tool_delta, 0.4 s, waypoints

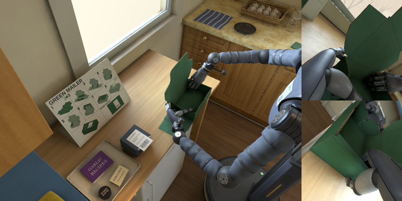R 281 1047 1012, -26 95 18, -57 -1 -82, 5, tips 16 39 122, 20 58 124, 4 60 124, -12 65 121, -28 61 110. L 166 1000 831, 54 5 84, 84 1 -54, 96, tips 22 28 115, 23 -124 115, 4 -108 125, -10 -40 66, -23 -39 59. Base. Camera 1957, 0 76 65, 100 0 0

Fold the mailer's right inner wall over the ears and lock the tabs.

R499502501500498500495t502519493i500490497m500494499r500498500l501497499 L475502500500498511500t495501499i498503503m500500500r500500500l500500501 B500500500
